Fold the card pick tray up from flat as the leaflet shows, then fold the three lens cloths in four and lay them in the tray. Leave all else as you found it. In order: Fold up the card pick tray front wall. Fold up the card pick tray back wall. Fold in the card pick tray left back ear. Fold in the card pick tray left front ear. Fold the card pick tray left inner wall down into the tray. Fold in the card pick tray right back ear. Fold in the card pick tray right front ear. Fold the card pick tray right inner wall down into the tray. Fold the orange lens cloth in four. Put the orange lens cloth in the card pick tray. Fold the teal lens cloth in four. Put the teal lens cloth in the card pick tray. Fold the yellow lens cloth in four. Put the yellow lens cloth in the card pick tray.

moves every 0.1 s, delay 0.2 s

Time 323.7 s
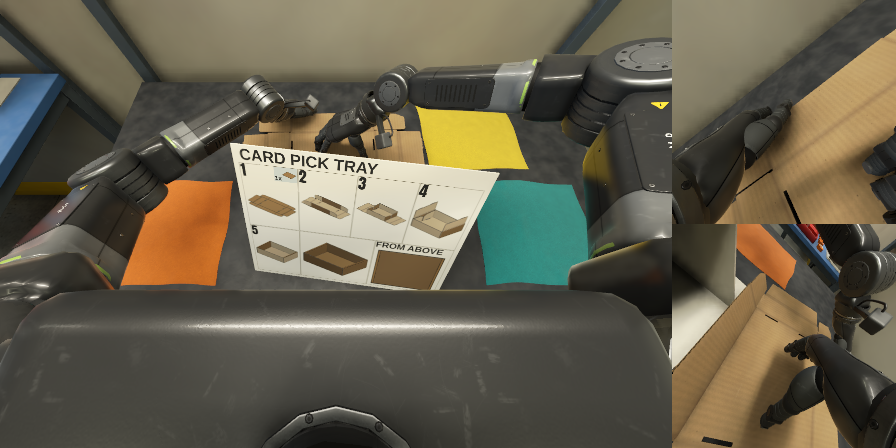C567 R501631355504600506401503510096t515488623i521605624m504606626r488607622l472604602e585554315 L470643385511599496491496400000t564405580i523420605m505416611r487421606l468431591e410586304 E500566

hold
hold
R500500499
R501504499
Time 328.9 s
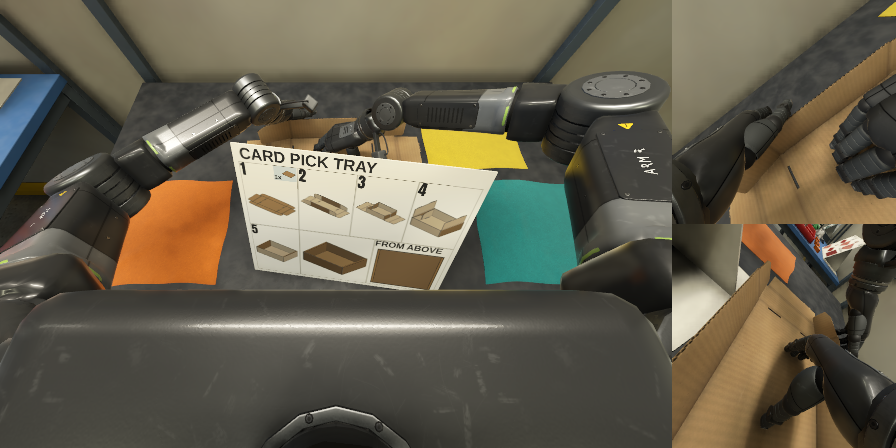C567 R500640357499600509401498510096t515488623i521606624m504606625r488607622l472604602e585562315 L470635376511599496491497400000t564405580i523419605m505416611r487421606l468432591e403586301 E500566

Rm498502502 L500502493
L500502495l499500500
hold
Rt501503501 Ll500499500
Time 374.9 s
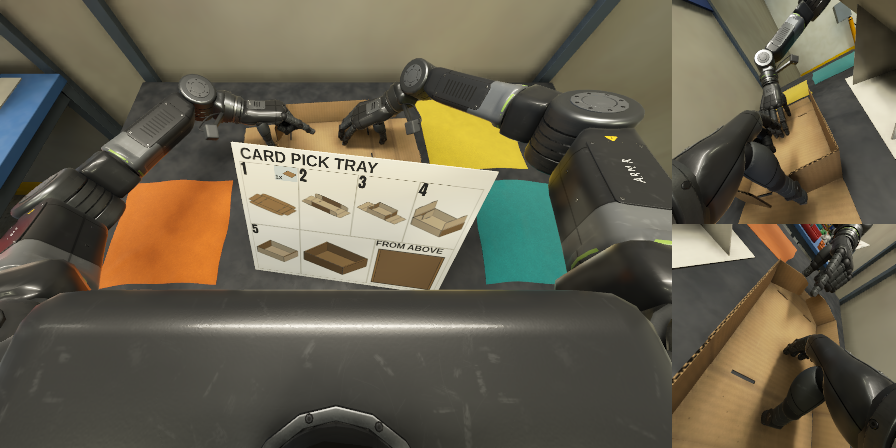C567 R518640376499599511400499501096t516491622i521600625m504606625r488607622l472604602e584568314 L468625363545589494412542476072t515512623i515394623m506456574r490460566l478461560e394586294 E500566

L460499510501489505500t500489501i500517498
Rm500496502 L457504513502484507500t500487500i500513494
L457506514502483508500t500488496i500511487
L466511512501484509500t500488489i501510485
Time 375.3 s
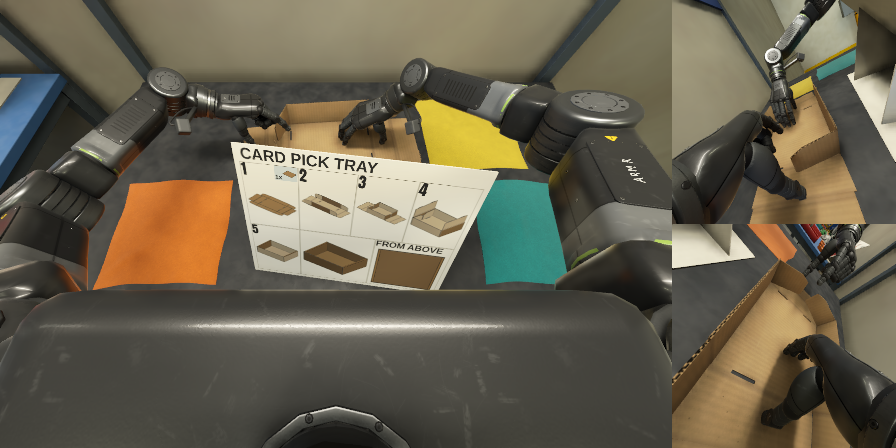C567 R518640376499599511400499501096t516491622i521600625m504606625r488607622l472604602e584567314 L454623365543590497413540471058t515505624i515408625m506456574r490460566l478461560e389583290 E500566

L478516508500486509500t501488483i500503492e489492492
L488521505499488509500t500493489i500503495
Ri501491502 L490522505498488510500t500495493i500501498
L491522505498487510500t499497500i500504498m500500499
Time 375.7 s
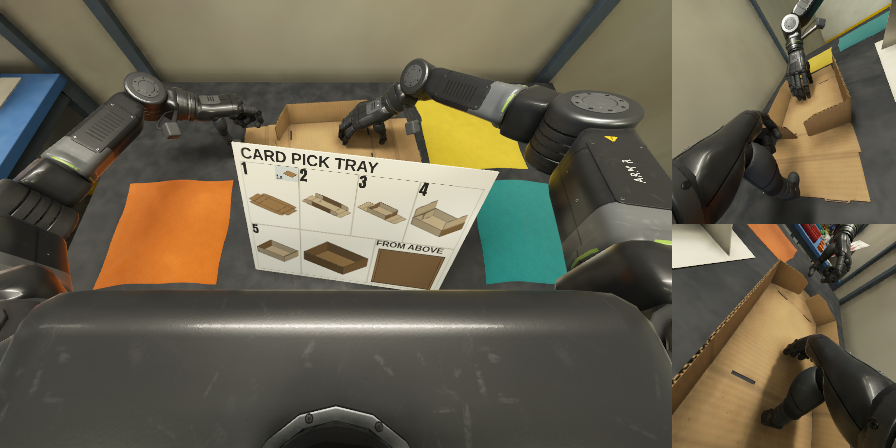C567 R518640376499599511400499501096t516491622i521600625m504606625r488607622l472604602e584568314 L440628370532594506417531454034t516489614i516421609m506456574r490460566l478461560e383580286 E500566

L490521506498487510500t500500498i500500499m501500500
Ri501492502m501497501 L489522505498487509500t500500499m501500500
L490522505498488509500i500499500m500500501
L493516503499491507500
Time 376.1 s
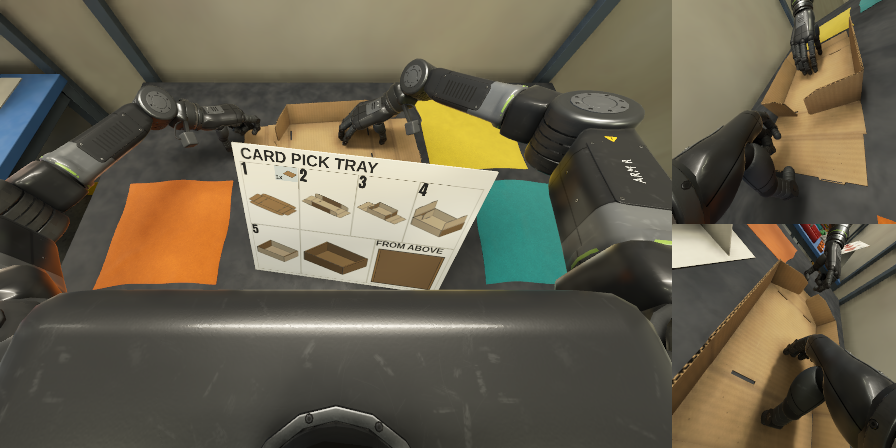C567 R518640376499599511400499501096t516491622i521600626m504606626r488607622l472604602e584568314 L435636372519598508423520440029t515484608i516423608m506456574r490460566l478461560e381579285 E500566

hold
Rm500497501 L500501501
Rt501500500
Rm500498501
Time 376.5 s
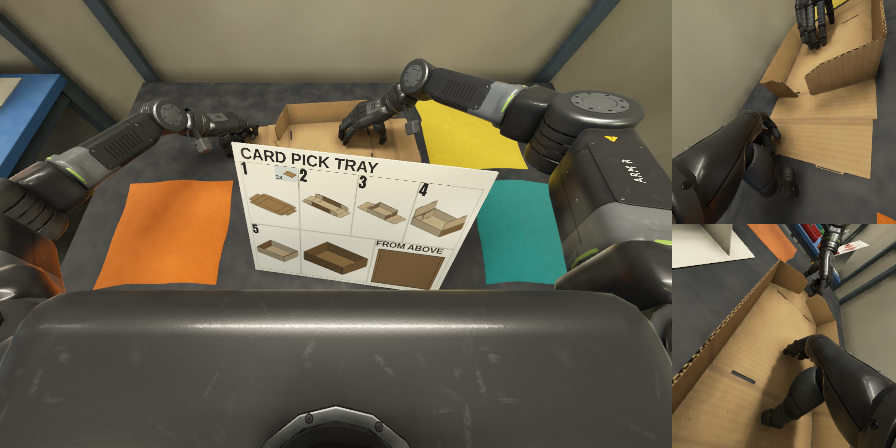C567 R518640376499599511400499501096t516491622i521600626m504606625r488607622l472604602e584568314 L432643373509599508429512430030t516484607i516422608m506456575r490460566l478461560e381578285 E500566

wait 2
L502500501
L502501501
L502501501
L502501501
L502501501
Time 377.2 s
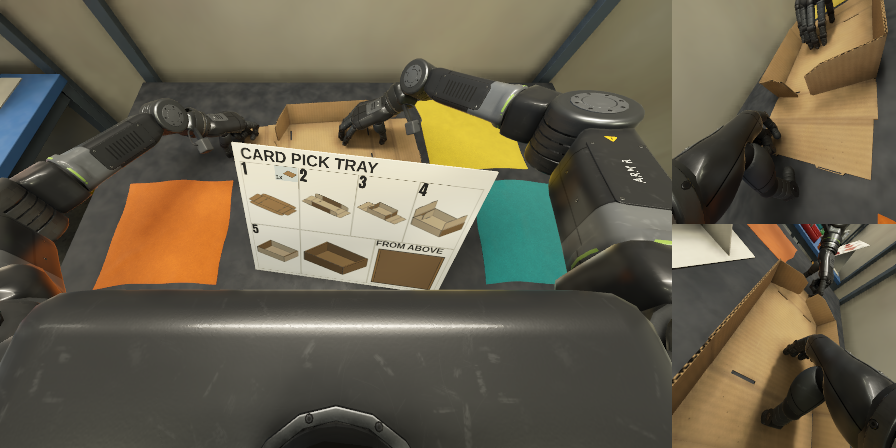C567 R518640376499599511400499501096t516492622i521600626m504606625r488607622l472604602e584568314 L432643373509599508429512430030t516484607i516422608m506456575r490460566l478461560e382579285 E500566

L502502500
L503502500
L504502501
L504501501
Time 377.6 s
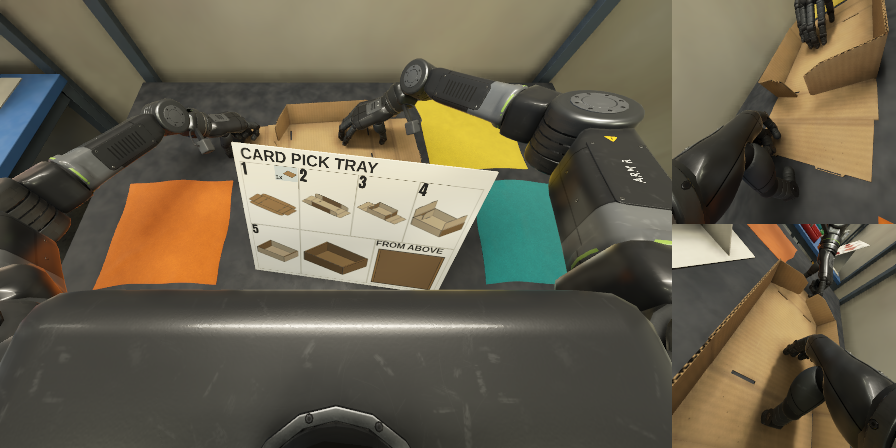C567 R518640376499599511400499501096t516492622i521600626m504606625r488607622l472604602e584568314 L432643373509599508429512430030t516484607i516422608m506456575r490460566l478461560e382579285 E500566

L504501501
L505501500t501499499
Ri501492501 L506501501
Rm500499501 L506501501
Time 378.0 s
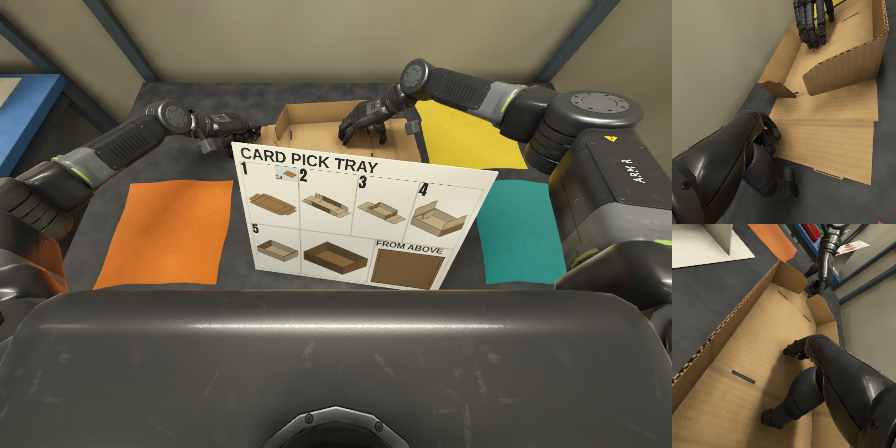C567 R518640376499599511400499501096t516492622i521600626m504606625r488607622l472604602e584568314 L433644374509599508429512430030t515484607i516422608m506456575r490460566l478461560e382579286 E500566

L505501501
Ri501491502 L504501501
L505501501
L506501501
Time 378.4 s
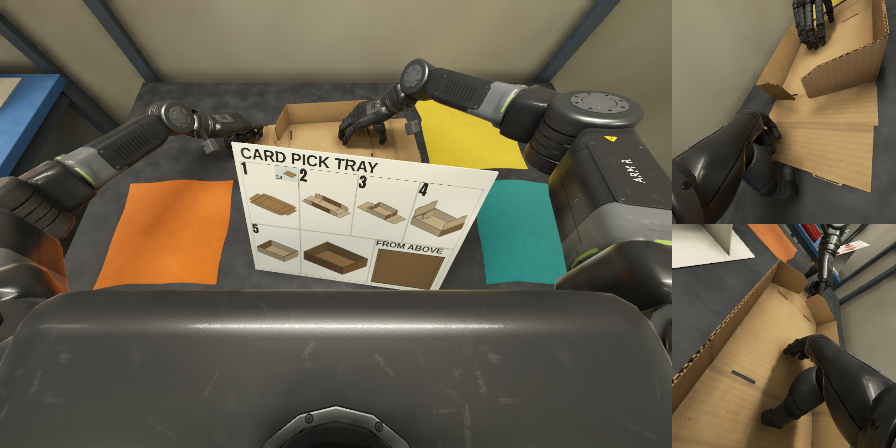C567 R518640376499599511400499501096t516491622i521600625m504606625r488607622l472604602e584568314 L435644374509599508429512430028t516483607i516422608m506456575r490460566l478461560e383579286 E500566

L506501501t501500500
L506501501
Ri502491502 L506501501
hold
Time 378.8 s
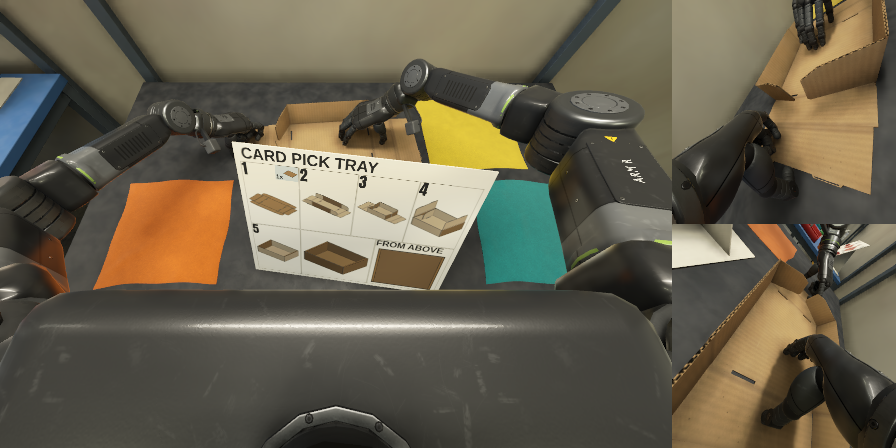C567 R518640376499599511400499501096t516491622i521600626m504606625r488607622l472604602e584568315 L435644374508599508429512430029t515484607i516422608m506456575r490460566l478461560e383579287 E500566

hold
Lt503499499
Lt503498499
hold
Lt504498499
hold
hold
Rm500500501 Lt504498499
hold
hold
Lt504498499
Rm499500500
Lt505498499
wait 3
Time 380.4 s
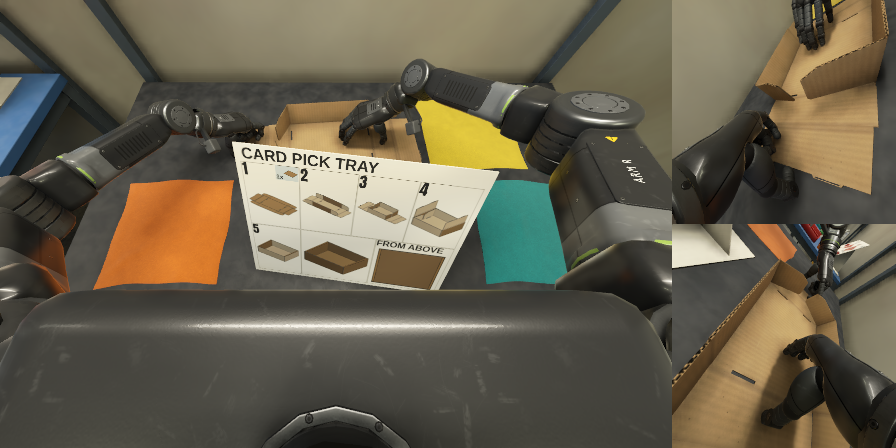C567 R518640376499599511400499501096t516492622i521600626m504606625r488607622l472604602e585568314 L436644374508599508429511431029t516484607i516422608m506456575r490460566l478461560e384579287 E500566

Lt505497499
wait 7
Lt504497498
hold
L507500501
L507500502
Rm500501501 L507500503
L507500504t504499499
L507500504t504499499
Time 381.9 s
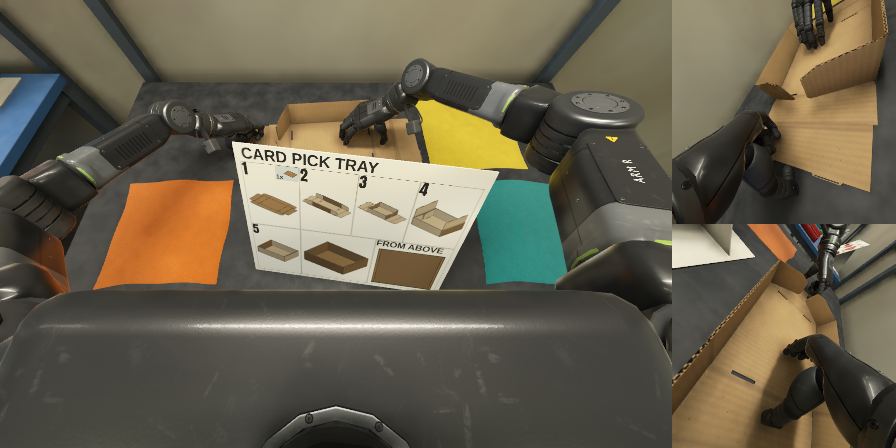C567 R519640376499599511400499501096t517491622i521600626m503606625r488607622l472604602e585568314 L435644374508599508429511431028t516483606i516422608m506456575r490460566l478461560e383579287 E500566

Rt499497501 L507500505
hold
Rt499497500 L507501505
Rt499499500m501500500 L506500505t502499499
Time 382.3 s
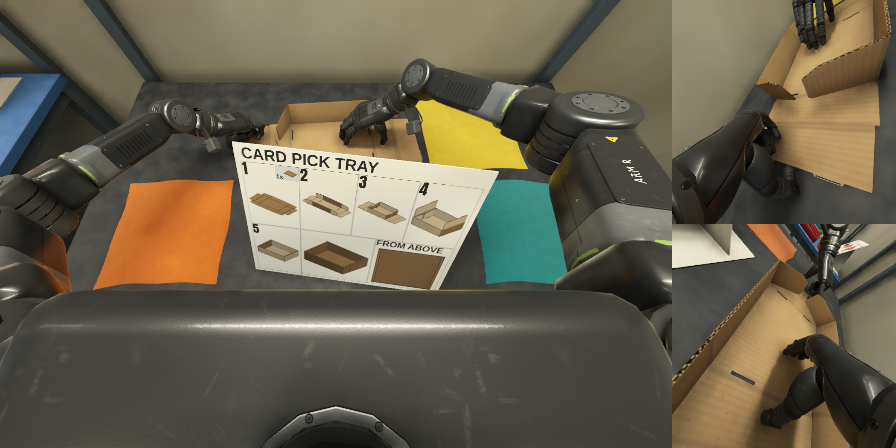C567 R519640377499599511400499501096t517491623i521599626m503606626r488607622l472604602e585568315 L436644375508599508429511431029t517483607i516422608m506456575r490460566l478461560e384580288 E500566

L506500505
Rm501500499
Lt501498499
hold
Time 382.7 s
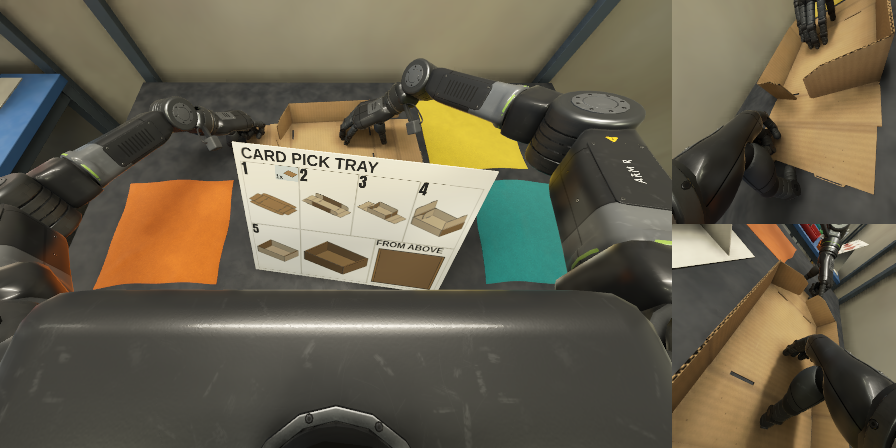C567 R519640377499599511400498501096t515487623i521598626m504607626r488607622l472604602e585568315 L436644376508599508429511431030t518484607i516422608m506456575r490460566l478461560e385580288 E500566

Ri503493501 Lt500498498
hold
Lt500497498
Lt500498499
Ri503494502 Lt500498499
L505501502
hold
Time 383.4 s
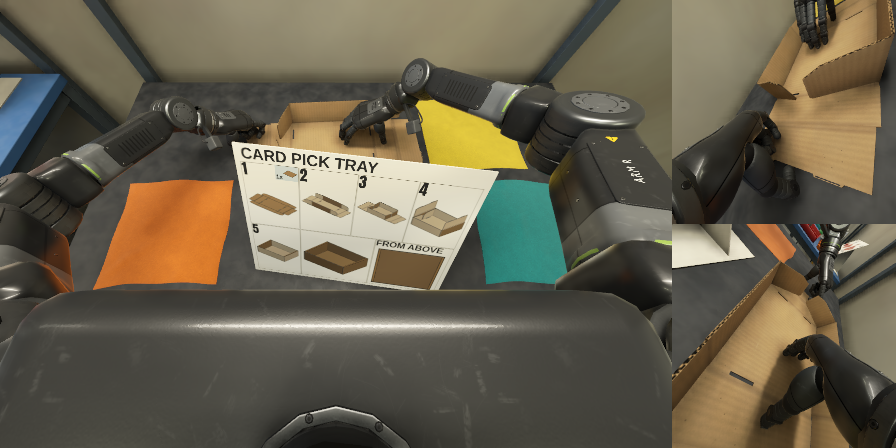C567 R518640377499599511400498501096t515488623i520597626m505607625r488607622l472604602e584568314 L436644376508599508429511431029t517483607i516422608m506456575r490460566l478461560e385580288 E500566

L505502503t500498499
hold
Ri504495501
Ri504496500 L505502502
Ri504497500 L506502502t500499499
